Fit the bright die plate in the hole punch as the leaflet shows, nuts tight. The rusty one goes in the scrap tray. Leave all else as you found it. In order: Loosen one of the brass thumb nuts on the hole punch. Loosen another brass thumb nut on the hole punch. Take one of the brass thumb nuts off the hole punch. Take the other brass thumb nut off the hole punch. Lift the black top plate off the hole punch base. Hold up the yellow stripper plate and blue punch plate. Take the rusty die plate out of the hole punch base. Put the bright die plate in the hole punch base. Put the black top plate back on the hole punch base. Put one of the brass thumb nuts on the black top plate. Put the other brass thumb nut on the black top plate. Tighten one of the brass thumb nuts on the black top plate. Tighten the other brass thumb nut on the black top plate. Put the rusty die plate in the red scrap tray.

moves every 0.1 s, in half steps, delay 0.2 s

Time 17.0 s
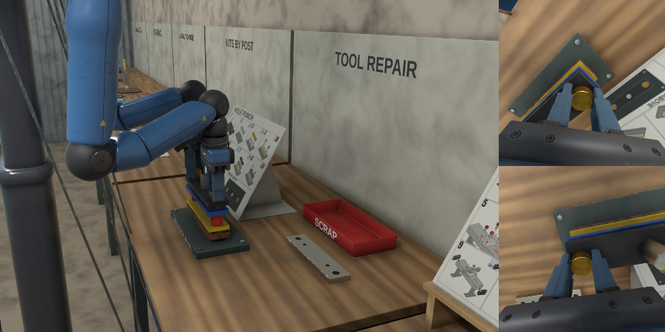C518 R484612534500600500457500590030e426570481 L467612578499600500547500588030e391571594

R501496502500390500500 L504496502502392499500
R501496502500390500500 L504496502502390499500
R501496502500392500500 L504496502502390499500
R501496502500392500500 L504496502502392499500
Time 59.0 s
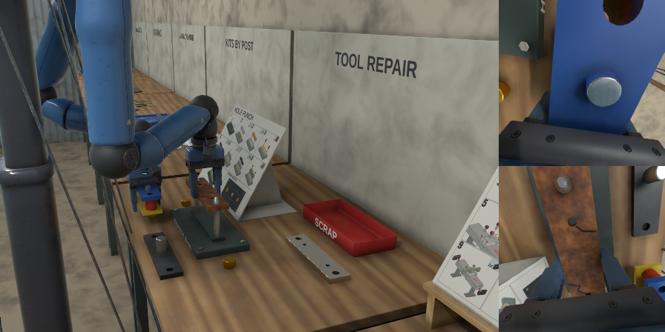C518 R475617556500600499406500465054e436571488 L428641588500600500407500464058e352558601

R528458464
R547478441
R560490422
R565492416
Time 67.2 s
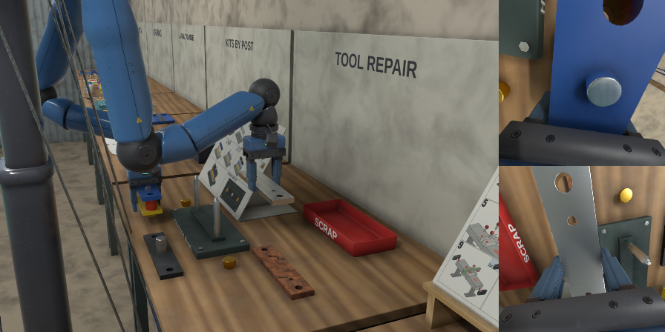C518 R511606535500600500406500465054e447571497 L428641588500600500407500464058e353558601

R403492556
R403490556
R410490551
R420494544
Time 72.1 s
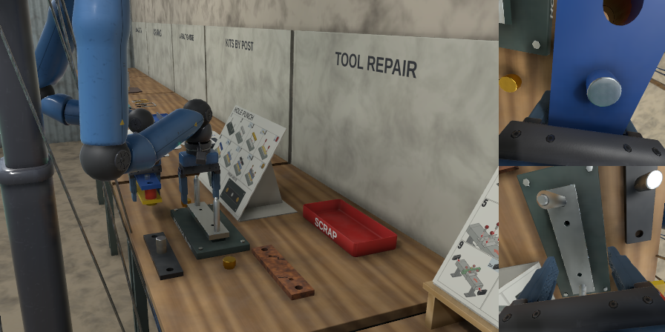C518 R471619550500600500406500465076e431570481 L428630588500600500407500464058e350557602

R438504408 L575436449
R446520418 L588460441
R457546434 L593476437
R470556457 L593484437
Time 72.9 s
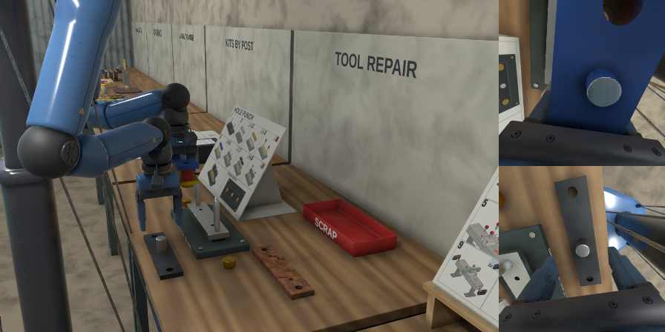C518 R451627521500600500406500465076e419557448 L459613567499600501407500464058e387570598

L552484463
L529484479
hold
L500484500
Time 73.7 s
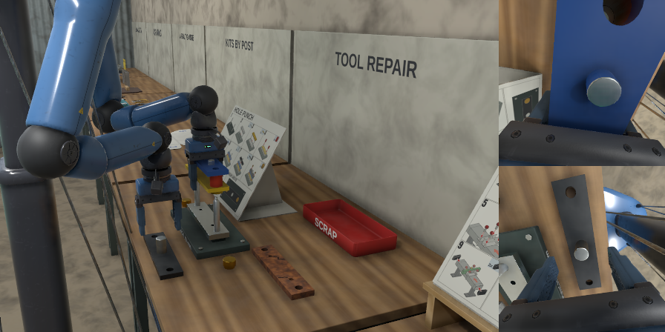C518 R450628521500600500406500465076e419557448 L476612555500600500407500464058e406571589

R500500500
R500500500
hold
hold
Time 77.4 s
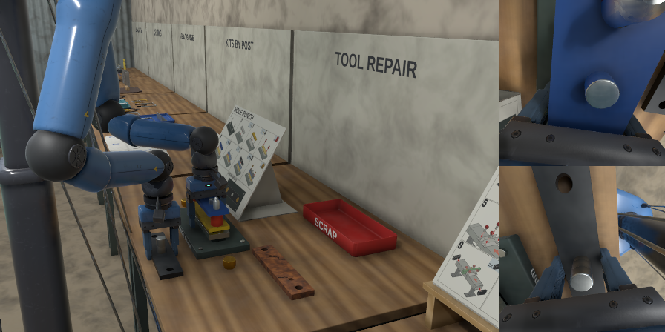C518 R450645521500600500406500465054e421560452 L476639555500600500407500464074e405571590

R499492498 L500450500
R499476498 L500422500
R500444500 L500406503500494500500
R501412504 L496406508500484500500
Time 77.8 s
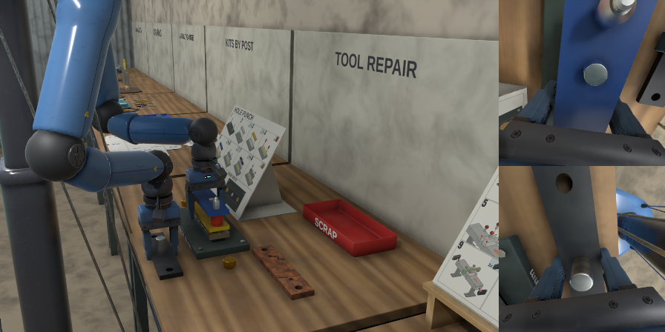C518 R450645521500600500406500465054e421560452 L476631555500600500407500464074e404571590

R501386504 L487428529500474500500
R502380506 L476460559500464500500
R511390520 L465484583500456503500
R523402538 L459496595501452502500
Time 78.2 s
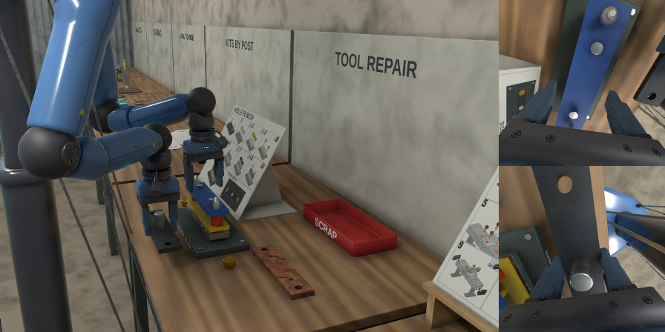C518 R450626521500600500406500465054e420558448 L474613560501600500413501451074e403571591

R540420558 L458500601500452500500
R553446575 L460502603500454500500
R560470586 L458508601501452502500
R562486589 L459516598501448502500
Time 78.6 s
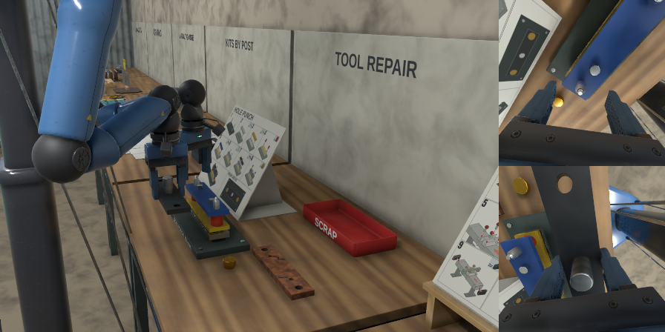C518 R457607530500600500406500465054e421562457 L465612581500600499436500423074e390571595

R561492587 L464534586503444500500
R557492580 L472562567503444500500
R542496561 L480570542502452499500
R523506535 L491556518502468499500
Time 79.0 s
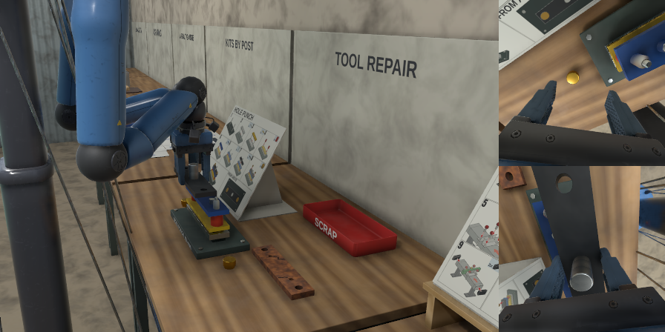C518 R470606549500600499406499465054e431570480 L457617601500600500472500404074e379569591

R509508514 L495534504501482502500
hold
L499502498
hold
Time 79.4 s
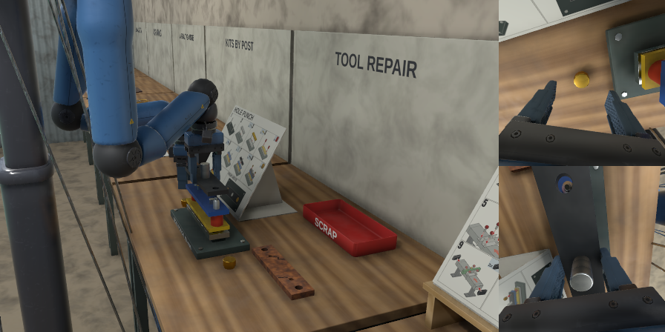C518 R475609556500600500406500465054e437571490 L456628605500600500493500400074e377568588

hold
hold
hold
R498492501 L498500501
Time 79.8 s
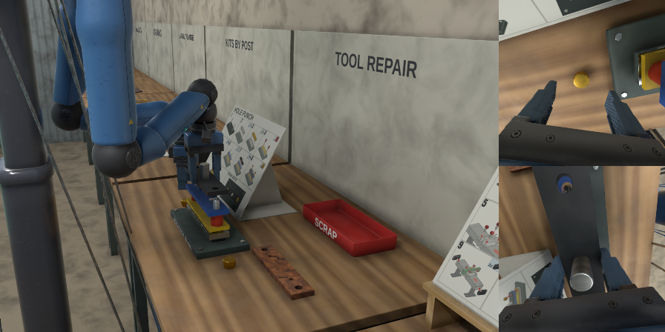C518 R475608556500600500406500465054e436571490 L456628605500600500493500400074e378568588

R498492501
hold
hold
R500502500
R500512500
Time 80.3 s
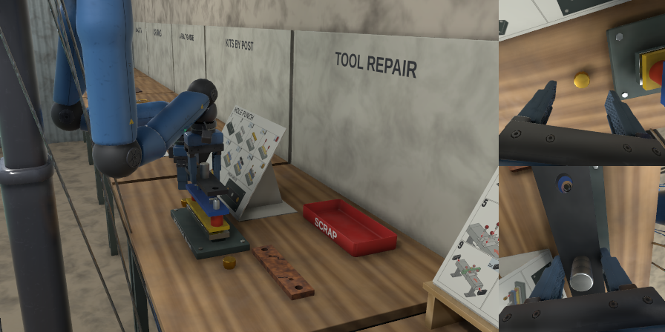C518 R475609556500600500406500465054e437571490 L456628605500600500493500400074e378568588

R500516500
R500516500
R499514498
R497510500
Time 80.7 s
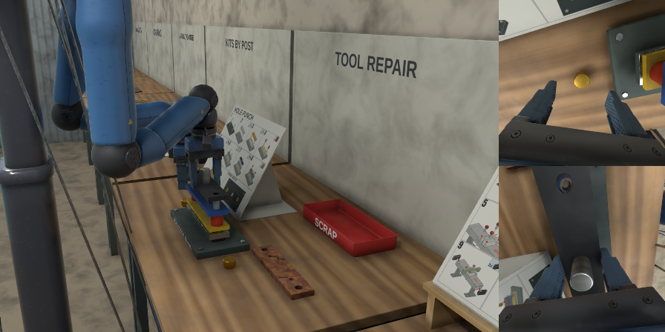C518 R476613557500600500406500465054e436571489 L456628605500600500493500400074e378568588

R497504500
hold
R500494500
hold
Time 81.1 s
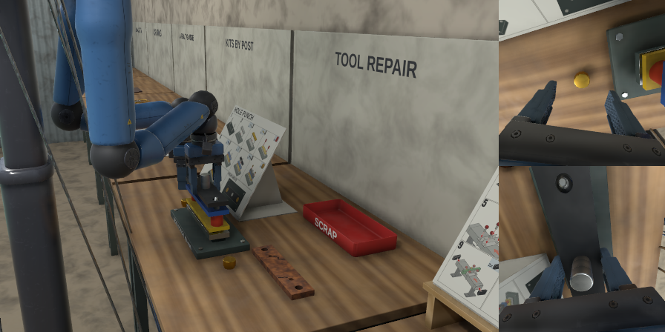C518 R475616556500600500406500465054e436571488 L456628605500600500493500400074e378568588

R500502500500500500520
hold
hold
hold
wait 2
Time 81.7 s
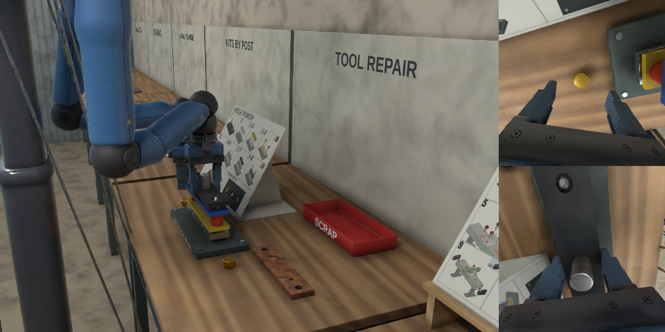C518 R475616556500600500406500465061e436571489 L455628605500600500493500400074e378568588

R499496498
R499482498 L499498498
R500468497500496500500
R506456482500482500500
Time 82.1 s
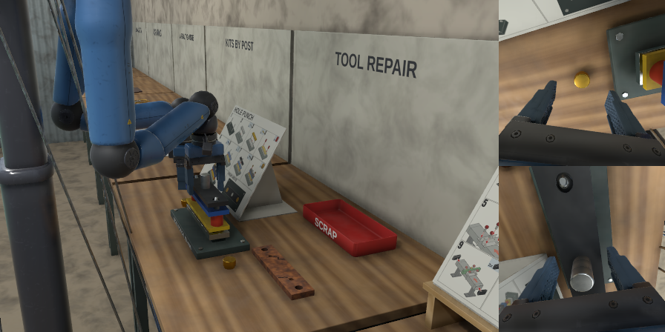C518 R475616557500600500406500465074e436571488 L456628605500600500493500400074e378568588

R514452463500466500500
R522468435500458500500
R530490411500456500500
R534498400499456498500
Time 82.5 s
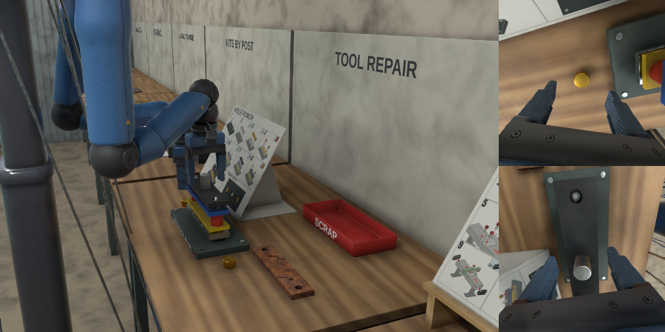C518 R477607552500600500412500452074e435571488 L455628605500600500493500400074e377568588

R536500398499456498500
R536504398499454498500
R536512401499452498500
R533532408499446498500
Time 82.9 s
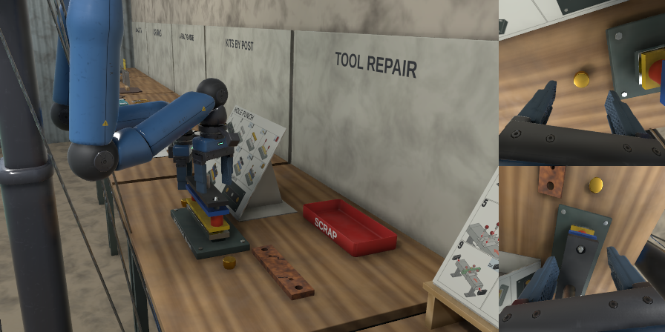C518 R484606531500600501433500426074e426570482 L455628605500600500493500400074e377568588

R530556419497442500500
R520576442497444500500
R511586466499450498500
R505572483499464498500
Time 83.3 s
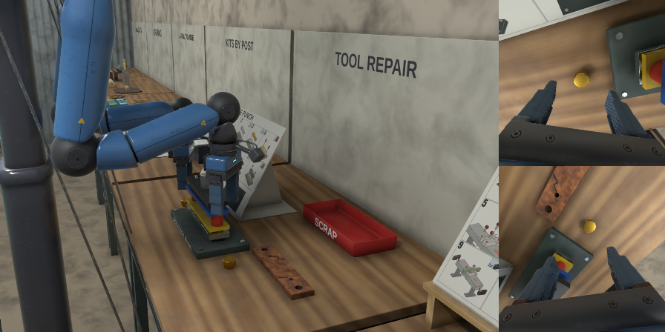C518 R491612511499600501468501405074e417568485 L455628605500600500493500400074e377568588

R503548495499478498500
R502522499499490498500
R500506500
hold
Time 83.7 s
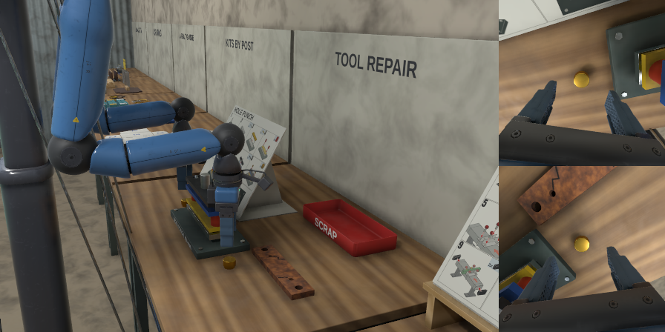C518 R493628507500600500496500400074e416568487 L455628605500600500493500400074e377568588

hold
R498516501500500500474 L498516501500500500474
R500536503 L498536501
R500556503 L500556500
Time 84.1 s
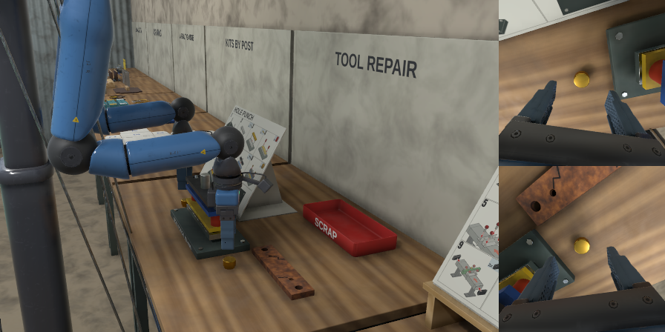C518 R493628507500600500497500400074e415568486 L455628605500600500493500400074e377568588

R498566501 L500568500
R500556500 L500556500500500497500
R500536500 L500536500
R500518500 L500518500
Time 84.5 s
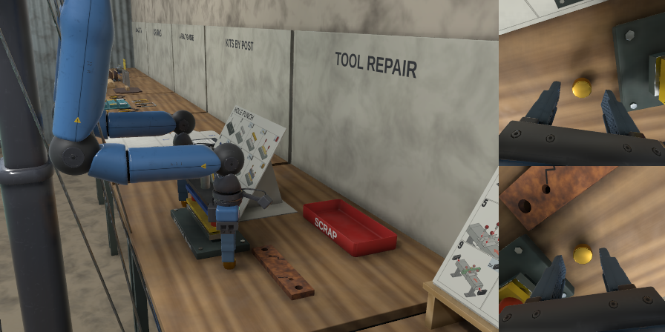C518 R492640507500600500498500400048e417568487 L455640605499600500493500400056e378569588

L500504500500500500500
hold
R500498500502500499460 L500498500500500500460
R500500500500500500460 L500500500500500500460
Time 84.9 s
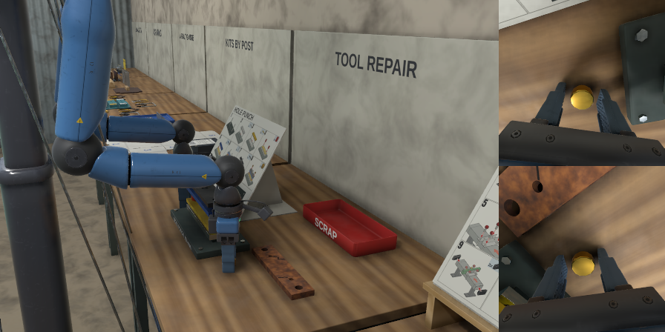C518 R493645507500600500498500400048e418568487 L455645605500600500493500400048e379569588

R500500500500500500460 L500500500500500500460
R500500500500500500460
R498500501500500500468 L500500500500500500461
hold
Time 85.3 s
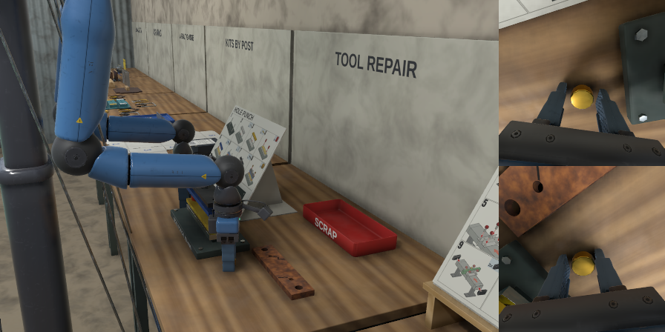C518 R493645507500600500498500400032e417568487 L455645605500600500493500400038e379569588

hold
hold
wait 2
R499482498 L500484500
R499462498 L500462500500502500500
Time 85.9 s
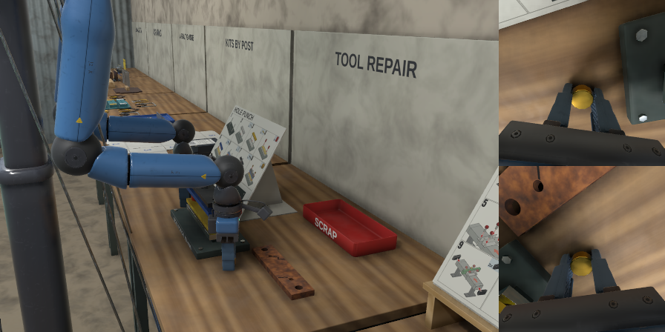C518 R493645507500600500498500400030e417568487 L455645605500600500493500400030e379569588

R500436500 L500434500500508500500
R500412500 L499412498500512500500
R500398500 L499398498500516500500
R500396503500498500500 L502396496501518502500
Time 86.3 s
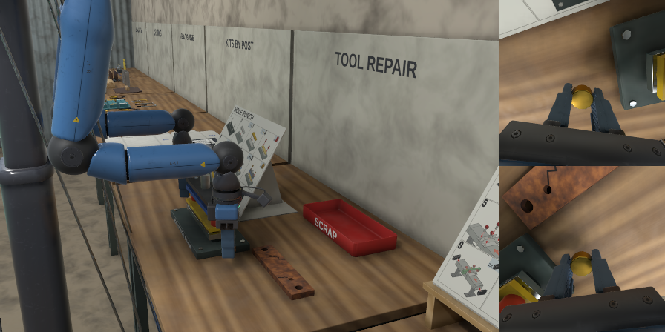C518 R492634507500600500498500400030e416568486 L455634605501600500489500401030e377568588

R494402518500488500500 L509402480501518502500
R489414540498478501500 L518414459498520501500
R480440568498462501500 L529442435498520501500
R473470587501450502500 L539472414500520500500
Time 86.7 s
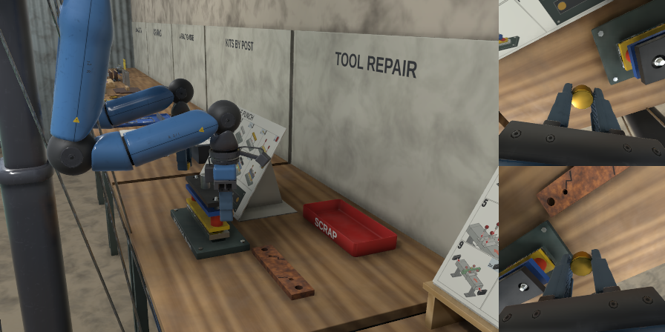C518 R491612510501600500504500400030e416568486 L456611602501600501476501403030e378568589

R471488591501448502500 L540490410500518500500
R473500584501452502500 L537500418498514501500
R481512556501468502500 L525510446497510500500
R493520529501484502500 L513518471497508500500
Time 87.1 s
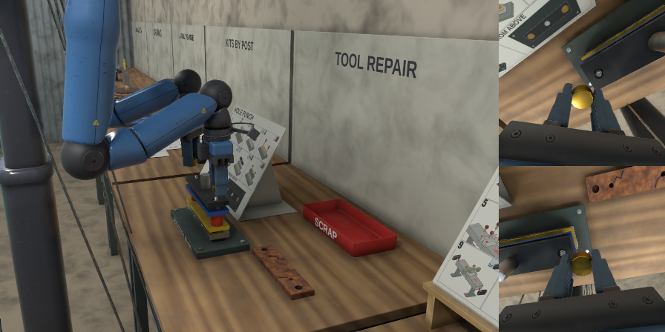C518 R486605528501600499539499408030e423569482 L464606584500600501462501407030e387570594

R496516511 L504514489
R498504504502498499500
L500500500
hold
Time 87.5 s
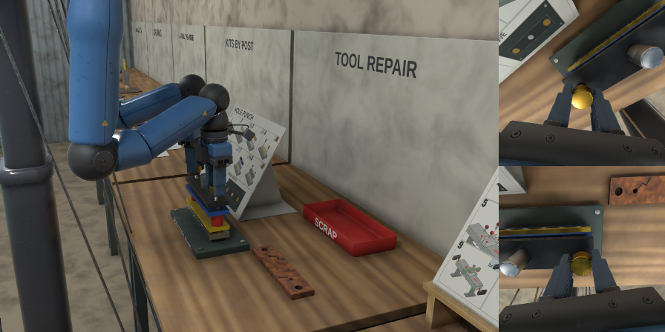C518 R484609534500600500549500413030e427570482 L467608578500600500458500409030e391571594

hold
hold
hold
R502500499 L502500499
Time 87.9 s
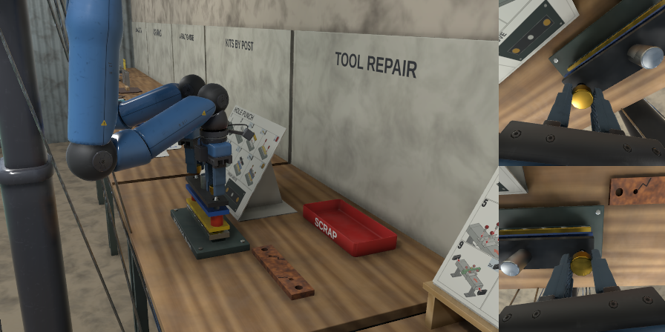C518 R484609534500600500549500413030e426570482 L467608578500600500458500409030e391571594

hold
R500500500
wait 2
R500506500 L498506501
R500512500 L498512501
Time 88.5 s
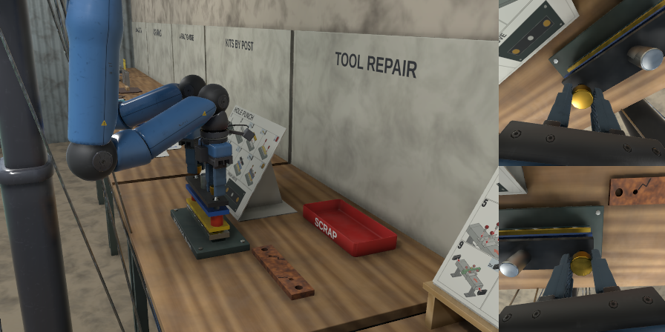C518 R484609534500600500549500413030e426570482 L467608578500600500458500409030e392571594

R500512500 L498514501
R500510500500508500500 L498510501500508500500
R500506500500546500500 L500506500502546499500
R502502499500588500500 L500504500502588499500
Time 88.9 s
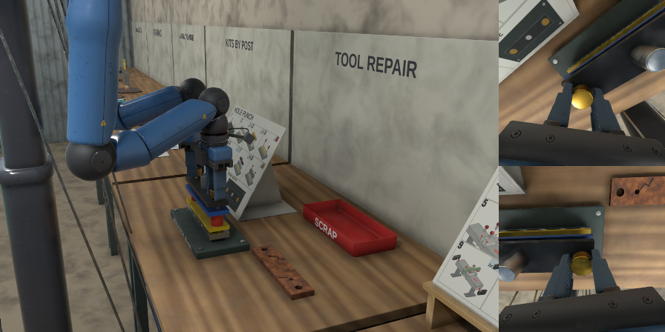C518 R484611534500600500548500412031e426570482 L467611578500600500457500410030e391571595

R502502499500604500500 L500504500501606502500
R502502499500608500500 L500504500501608502500
R502502499500610500500 L500504500500610500500
R500502497500610500500 L500504500500610500500
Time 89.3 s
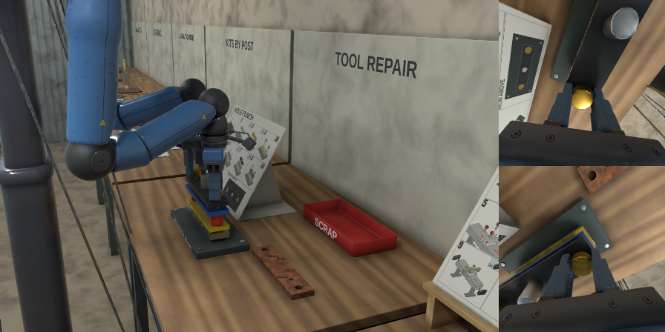C518 R484611534500600500486500401030e426569481 L467611578500600500411500454030e391571595

R500502497500608500500 L500504500500610500500
R500502497500608500500 L500504500500610500500
R500502497500610500500 L500504500502610499500
R500502497500610500500 L500504500502610499500
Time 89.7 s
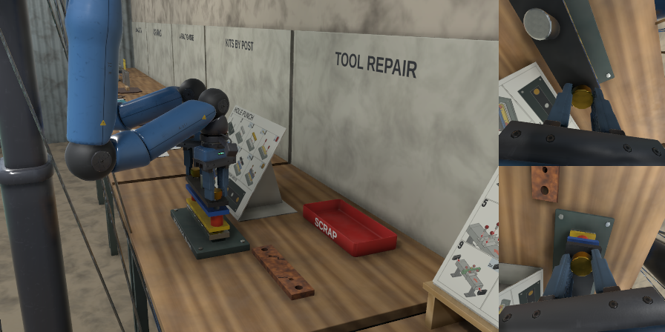C518 R484611534500600500418500443030e426570481 L467611578500600500406500534030e391571595

R499502498500610500500 L502504499500610500500
R499502498500610500500 L502504499501608502500
R499502498500608500500 L502502499501610502500
R499500498500608500500 L502502499500610500500
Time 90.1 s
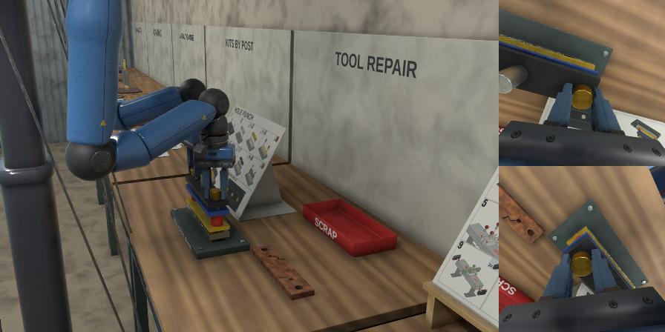C518 R484611534500600500403500524030e426570481 L467611578500600500462500593030e391571595

R497500500500610500500 L502502499502610499500
R497500500500608500500 L500500497502610499500
R497500500500608500500 L500500497500610500500
R497498500500608500500 L500500497502610499500
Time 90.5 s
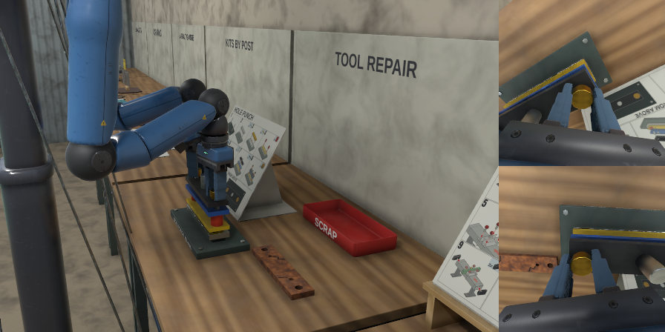C518 R484612534500600500452500588030e426570481 L467611578500600500543500590030e391571595

R497498500500608500500 L500500497502610499500
R497498500500608500500 L499498498500610500500
R498498501500608500500 L499498498500610500500
R498496501500608500500 L499498498500608500500
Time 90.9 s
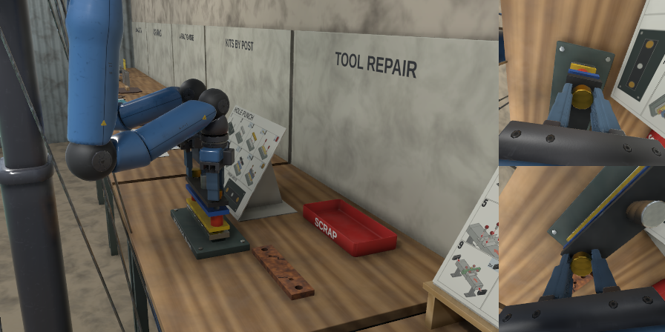C518 R484612534500600500533500595030e426570481 L467611578500600500596500529030e391571595

R498496501502608499500 L499498498500608500500
R498496501500610500500 L499496498500608500500
R498496501500610500500 L499496498500608500500
R500494500502608499500 L499496498500610500500
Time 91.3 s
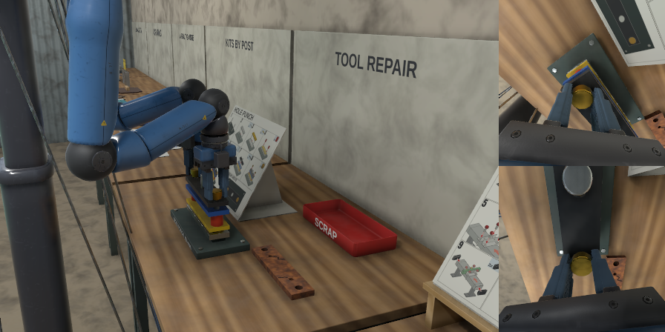C518 R484612534500600500592500539030e426570481 L467611578500600500586500448030e391571595

R500494500502608499500 L499496498500610500500
R500494500500600500500 L499494498500600500500
R500494500500562500500 L499494498500562500500
hold
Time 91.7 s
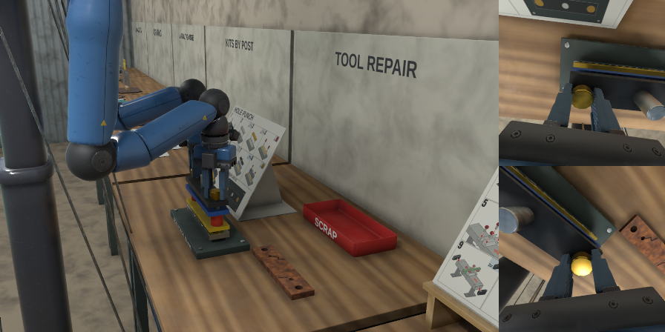C518 R484612534500600500591500459030e426570481 L467611578500600500520500402030e391571595

hold
L499494498500500500500
hold
R500494500500502500510 L499496498500500500510
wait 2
